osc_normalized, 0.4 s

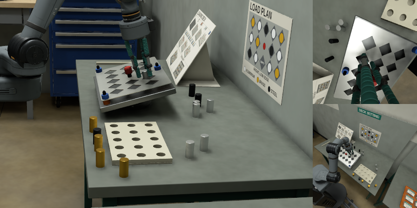R 528 5 961, 26 0 -96, -44 -89 -12, 34. Base. Camera 224 -1792 1483, 18 93 -33, 98 -18 5

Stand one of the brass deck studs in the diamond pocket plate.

[-0.100, -0.130, 0.252, 0.003, 0.021, 0.000, 0.40, 0.000, 0.000, 0.000]
